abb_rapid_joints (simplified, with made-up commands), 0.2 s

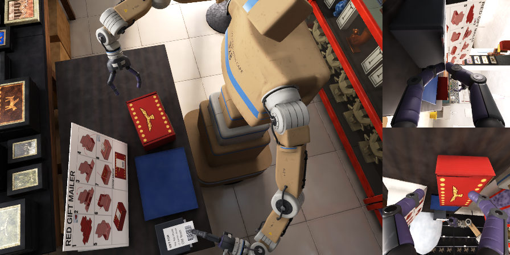R joints 98 8 -115 41 -57 49 -53, 522 -99 143, -9 53 -85, -99 -17 0, 78, tips 0 -47 146, 0 48 147. L joints 3 53 -45 35 67 67 -75, 374 523 78, 85 -52 -3, 4 1 100, 0, tips 0 5 146, 0 -7 146. Torso joints 410. Base. Camera 445 562 1191, -13 -37 -92, -97 23 4
T_ROB_R: MoveAbsJ [97.8,7.8,-114.9,41.2,-56.9,49.3,-53.0], v10, fine, tool0;
T_ROB_R: g_MoveTo 78.4;
T_ROB_R: Set_thumb [0.0,-47.5,145.9];
T_ROB_R: Set_index [0.0,47.5,146.5];
T_ROB_L: MoveAbsJ [2.6,53.4,-45.0,35.4,66.7,66.7,-75.5], v10, fine, tool0;
T_ROB_L: g_MoveTo 0.0;
T_ROB_L: Set_thumb [0.0,5.0,145.6];
T_ROB_L: Set_index [0.0,-7.0,146.2];
Set_torso [409.7];
Set_base [0.0,0.0,0.0];

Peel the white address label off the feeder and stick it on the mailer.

T_ROB_R: MoveAbsJ [97.9,8.0,-114.6,41.5,-57.0,49.1,-53.0], v10, fine, tool0;
T_ROB_R: g_MoveTo 78.6;
T_ROB_R: Set_thumb [0.0,-47.9,146.0];
T_ROB_R: Set_index [0.0,47.0,146.1];
T_ROB_L: MoveAbsJ [0.3,61.9,-55.1,45.6,69.9,55.5,-74.4], v300, fine, tool0;
T_ROB_L: Set_thumb [0.0,-6.9,139.5];
T_ROB_L: Set_index [0.0,10.3,137.3];
Set_base [0.0,0.1,0.0];
